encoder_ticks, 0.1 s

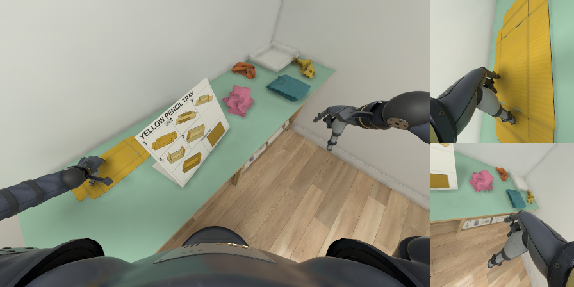R joints 55 90 -56 129 64 -61 46, 448 -362 272, 0 0 -100, 100 0 0, 72, tips 15 -12 123, 15 106 123, 6 43 75, -10 40 66, -21 39 59. L joints 7 78 -50 97 5 -36 60, 425 544 11, 1 43 -90, -100 2 0, 71, tips 13 11 123, 16 -106 123, 6 -43 75, -10 -40 66, -22 -39 60. Torso joints 754. Base. Head 0 55. Camera 121 -3 674, 57 0 -82, 0 -100 0
2673,3071,1408,3514,2773,1353,2567,72,15,-12,123,15,106,123,6,43,75,-10,40,66,-21,39,59,2129,2941,1477,3155,2109,1637,2728,71,13,11,123,16,-106,123,6,-43,75,-10,-40,66,-22,-39,60,754,0,0,2048,2048,2674

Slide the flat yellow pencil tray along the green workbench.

2675,3066,1410,3514,2772,1345,2569,71,15,-11,124,15,105,124,6,43,75,-10,41,66,-21,39,60,2021,3004,1483,3179,1976,1675,2909,70,21,12,123,18,-106,123,6,-43,75,-10,-40,66,-22,-39,60,753,0,0,2048,2047,2673
